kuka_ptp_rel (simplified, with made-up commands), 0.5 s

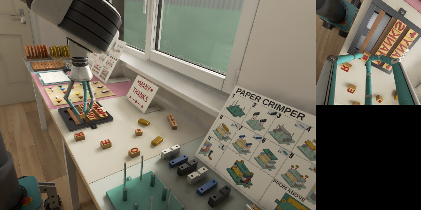R joints 59 40 -92 108 -120 77 -108, 364 -89 65, 0 0 -100, 100 0 0, 15, tips 0 -25 200, 6 5 199, -7 5 200. Torso joints 477. Base. Camera 140 -860 495, 56 70 -44, 80 -59 9

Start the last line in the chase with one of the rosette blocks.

PTP_REL {A1 -1.88, A2 -1.61, A3 -0.91, A4 -4.64, A5 -0.50, A6 -2.01, A7 -2.16}
GRIP(0.6)
